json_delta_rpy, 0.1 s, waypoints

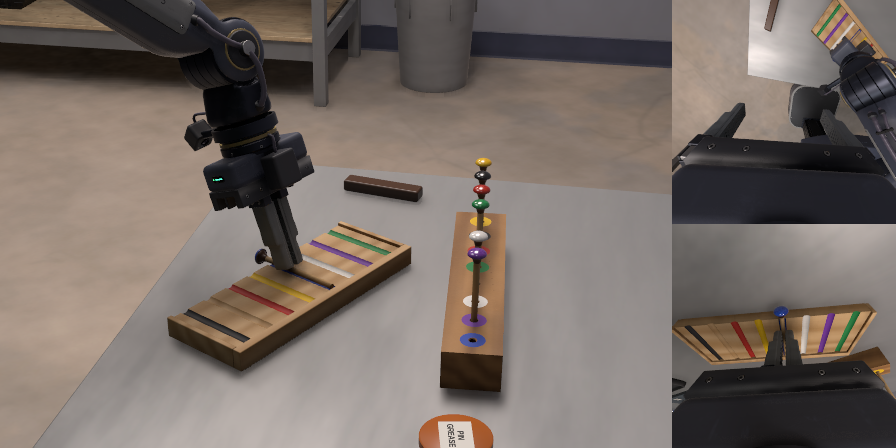R 501 147 35, 31 -19 -93, 53 85 0, 4. L 400 335 310, 0 0 -100, 0 -100 0, 110. Camera 705 -888 607, -13 88 -45, 99 14 -1

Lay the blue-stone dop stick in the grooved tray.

{"right": {"position": {"x": 4.4, "y": -2.3, "z": -3.2}, "rotation": {"roll": 0.1, "pitch": 0.4, "yaw": -0.5}, "grip": 0.00}, "left": {"position": {"x": 0.4, "y": -0.4, "z": -0.2}, "rotation": {"roll": 0.1, "pitch": 0.0, "yaw": 0.0}}}
